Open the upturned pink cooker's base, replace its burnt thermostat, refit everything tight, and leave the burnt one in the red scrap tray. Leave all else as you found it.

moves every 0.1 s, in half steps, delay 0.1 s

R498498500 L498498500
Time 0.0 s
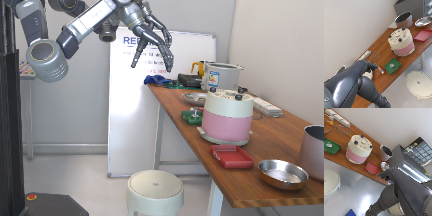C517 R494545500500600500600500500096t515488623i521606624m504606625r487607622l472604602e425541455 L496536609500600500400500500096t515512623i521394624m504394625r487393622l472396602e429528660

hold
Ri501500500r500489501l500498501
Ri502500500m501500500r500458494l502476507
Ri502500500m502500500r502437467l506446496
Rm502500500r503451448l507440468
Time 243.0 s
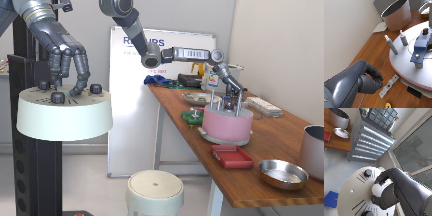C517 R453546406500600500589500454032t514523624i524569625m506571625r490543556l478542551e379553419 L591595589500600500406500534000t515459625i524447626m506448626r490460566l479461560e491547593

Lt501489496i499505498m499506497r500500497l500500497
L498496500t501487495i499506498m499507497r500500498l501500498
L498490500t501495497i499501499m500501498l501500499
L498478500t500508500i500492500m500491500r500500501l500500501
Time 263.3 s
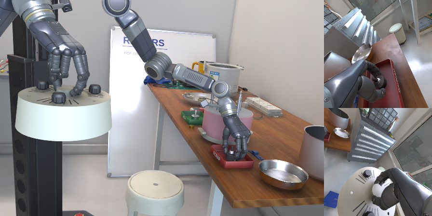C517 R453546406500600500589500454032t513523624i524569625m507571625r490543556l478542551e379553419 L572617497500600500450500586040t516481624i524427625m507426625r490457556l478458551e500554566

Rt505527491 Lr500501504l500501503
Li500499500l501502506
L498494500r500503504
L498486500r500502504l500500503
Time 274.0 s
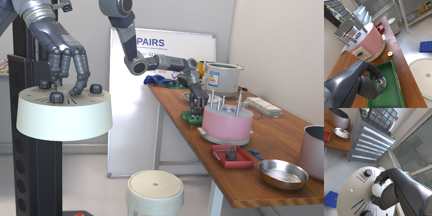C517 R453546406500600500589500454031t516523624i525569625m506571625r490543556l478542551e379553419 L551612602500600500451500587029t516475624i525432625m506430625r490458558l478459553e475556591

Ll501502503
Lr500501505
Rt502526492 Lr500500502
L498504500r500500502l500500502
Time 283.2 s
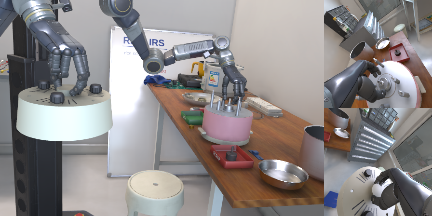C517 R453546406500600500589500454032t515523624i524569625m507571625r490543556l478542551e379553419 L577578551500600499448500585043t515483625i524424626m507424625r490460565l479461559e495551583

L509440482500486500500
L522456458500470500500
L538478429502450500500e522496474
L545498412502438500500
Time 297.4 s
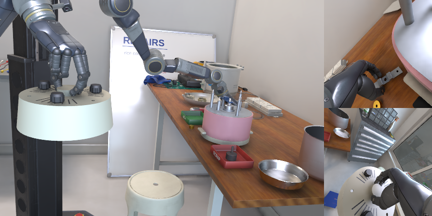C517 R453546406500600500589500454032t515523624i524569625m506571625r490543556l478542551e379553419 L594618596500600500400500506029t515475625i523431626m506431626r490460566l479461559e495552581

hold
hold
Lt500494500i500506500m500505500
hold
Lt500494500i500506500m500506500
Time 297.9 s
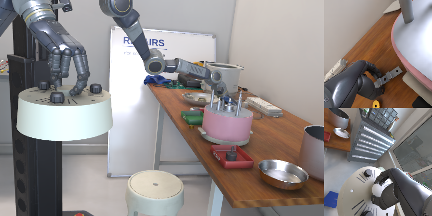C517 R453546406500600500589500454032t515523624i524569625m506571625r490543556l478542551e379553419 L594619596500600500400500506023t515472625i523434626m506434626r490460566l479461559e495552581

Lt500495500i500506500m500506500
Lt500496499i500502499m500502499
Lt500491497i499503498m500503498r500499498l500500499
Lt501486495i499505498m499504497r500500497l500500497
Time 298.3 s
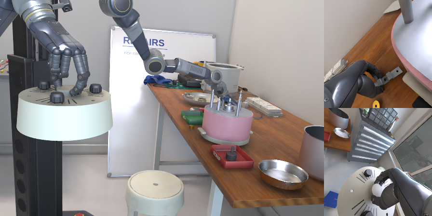C517 R453546406500600500589500454032t515523624i524569625m506571625r490543556l478542551e379553419 L594619596500600500400500506019t515471625i524437626m507437626r490460566l479461559e495552581

Lt501486495i499506498m499506497r500500497
L498492500t501487496i499507498r500500497l501500498
L498484500r500500497l501499498
L498468500r500500497l501499498
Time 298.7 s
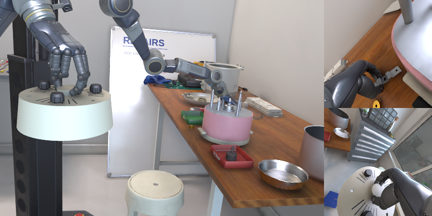C517 R453546406500600500589500454032t515523624i524569625m506571625r490543556l478542551e379553419 L594618596500600500400500506017t515469624i523437625m506437625r490460562l479460556e495552581

L498446500t500492498i499505498m500505498r500500497l500500498e490498514
L498422500i500503499r500500497l500500498
L498400500t500492498l500500498
L498390500t500490497i500504499m500506498r499499498l500499498
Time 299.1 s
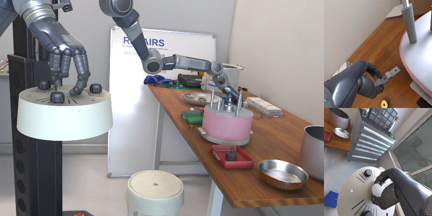C517 R453546406500600500589500454032t515523624i524569625m506571625r490543556l478542551e379553419 L594608596500600500400500506016t516468624i523439625m506437625r491460559l479460553e493552583

L498386500t500489497i499505499
L498386498t500488497m500507498
L498386498500502500500r500499499l500499499e518470526
L493398481500518500500
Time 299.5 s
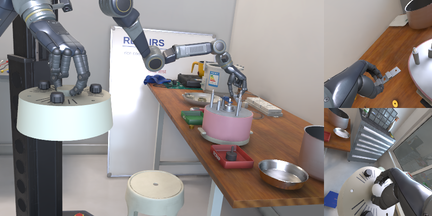C517 R453546406500600500589500454032t515523624i524569625m506571625r490543556l478542551e379553419 L594580596500600500400500506015t515468624i524439625m506436626r490459557l479459552e494549586

L484416452498542500500m500508497r500499499
Rt502528491i497488497m500487496 L476444423498564500500
L471472403500580500500
L467492394500588500500r500498499
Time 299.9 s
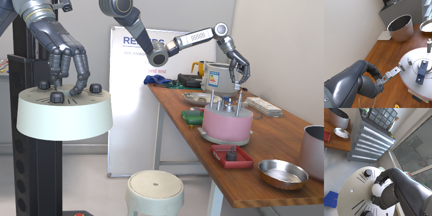C517 R453546406500600500589500454032t515523624i524569625m506571625r490543556l478542551e379553419 L591565583500600500409500541015t515468624i524439625m506436626r490458556l478458551e497544590

L467498392498592500500
L467502392498590500500
L468506396498588500500e539474478
L475516419498568500500
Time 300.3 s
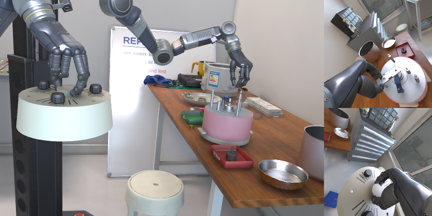C517 R453546406500600500589500454032t514523624i523570625m507571625r490543556l478542551e379553419 L585565563500600500447500585015t515468624i524439625m506437626r490457556l478458551e503541587

L488530459500534500500
L494536487500512500500
L496526499
L496512501
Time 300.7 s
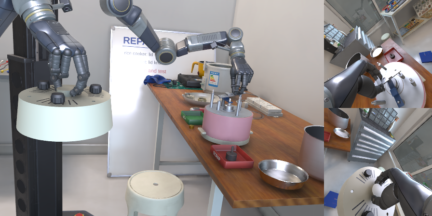C517 R453546406500600500589500455032t514523624i523570625m507571625r490543556l478542551e378553419 L582571551500600500478500598015t515468624i524439625m506437626r490457556l478458551e506540583

L498504502
hold
hold
hold
hold
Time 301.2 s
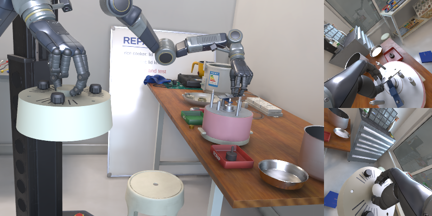C517 R453546406500600500589500454032t514523624i523570625m507571625r490543556l478542551e378553419 L582572552500600500478500597015t515468624i524439625m506436626r490457556l478458551e506540583

hold
L498500500500502500500
L496500499500506500500
L496500499500508500500
L498500500500510500500
L498500500500512500500
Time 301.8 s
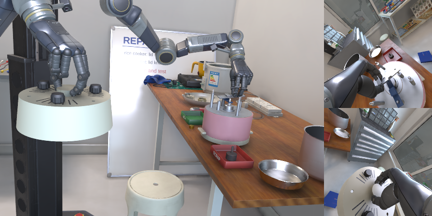C517 R453546406500600500589500454032t514523624i523570625m507571625r490543556l478542551e379553419 L582573551500600500481500598015t515468624i524439625m506436626r490457556l478458551e507540583

L496500501500512500500
L496500501500510500500
L498504500500508500500
L498506500
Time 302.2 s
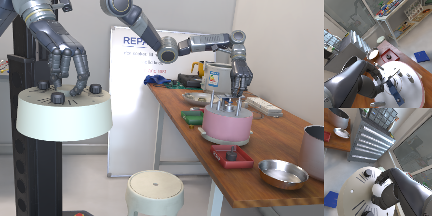C517 R453546406500600500589500454032t514523624i523570625m507571625r490543556l478542551e378553419 L582573552500600500489500599015t515468624i524439625m506436626r490457556l478458551e509538582

L498508500
L496508501
L496506501
L498502500500500498500
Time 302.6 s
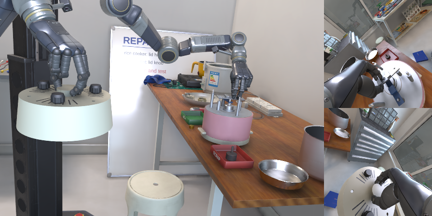C517 R453546406500600500589500454032t514523624i523570625m507571625r490543556l478542551e378553419 L582575551499600500491500600015t515468624i523439625m506436626r490457556l478458551e509538582

hold
Lt500489497m500509496
hold
hold
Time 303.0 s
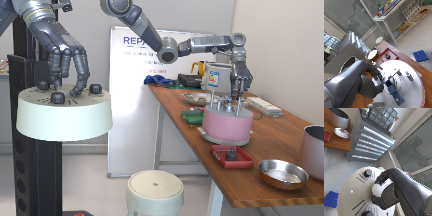C517 R453546406500600500589500454032t514523624i523570625m507571625r490543556l478542551e379553419 L582576551500600500491500600015t515468624i523439625m506436626r490457556l478458551e509538582

L498500500
L498504500
L498508500
L498508500
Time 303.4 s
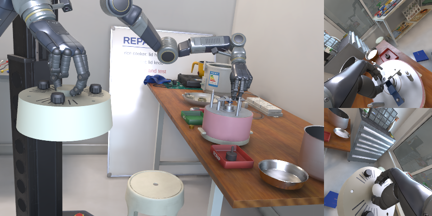C517 R453546406500600500589500454032t514523624i523570625m507571625r490543556l478542551e378553419 L582576551500600500491500600015t515468624i523439625m506437625r490457556l478458551e508539582

L496506501
L496504501
hold
hold
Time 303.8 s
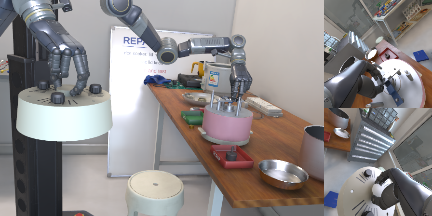C517 R453546406500600500589500454032t514523624i523570625m507571625r490543556l478542551e378553419 L582577551500600500491500600015t515468624i523440625m506437625r490457556l478458551e508539581

Lt500494498i500502499m500504498
Rt504528491i499487497m499486495 Lt500499500i500499500m500501500
Lt500501500i500498500m500498500
Lt500502500i500497500m500497500
Lt500504500i500495501m500496500
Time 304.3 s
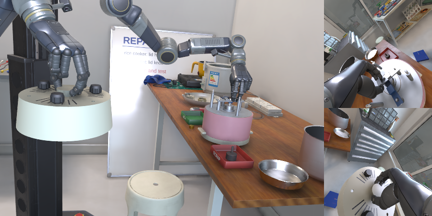C517 R453546406500600500589500454032t515524624i524570625m506571625r490543556l478542551e378553419 L582578551500600500491500600017t515470625i523439625m506436626r490457556l478458551e508539581

Lt500505500i500493501m500496500r500501502l500501501
Li500493501m500498500r500504504l501503503
Lr500501505l500501504
Li500499500r500501503l500501503
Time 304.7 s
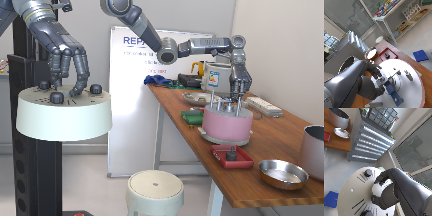C517 R453546406500600500589500454032t515524624i524570625m505571625r490543556l478542551e379553419 L582578551500600500491500600028t515475625i523432625m506431626r490458558l478459552e508539581

Lr500499504l500499504
L498494500r500500504l501501504
L498486500l501501504
L498470500r500500502
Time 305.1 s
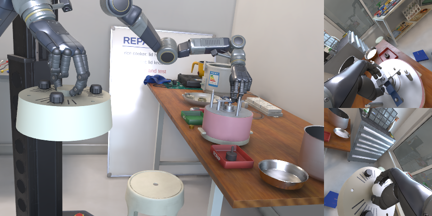C517 R453546406500600500589500454032t515524624i524570625m505571625r490543556l478542551e378553419 L582578551500600500491500600029t515475624i523431625m506431626r490459563l478460557e508539581

L498454500
L499448516500492500500r500501501
L499454543500480500500
L497468573500468500500r500501501e481498535
